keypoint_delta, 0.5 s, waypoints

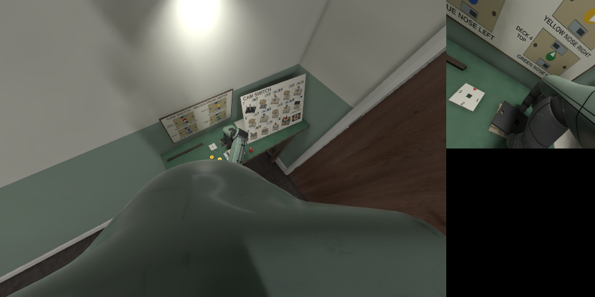R 31 936 546, 0 100 2, -35 -2 93, 31, tips 20 21 149, 20 90 150, 8 53 79, -13 49 71. Camera 965, 0 89 45, 100 0 0

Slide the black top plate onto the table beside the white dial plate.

R500490501494500514506501484t500511499i501488499m500501499r500501499
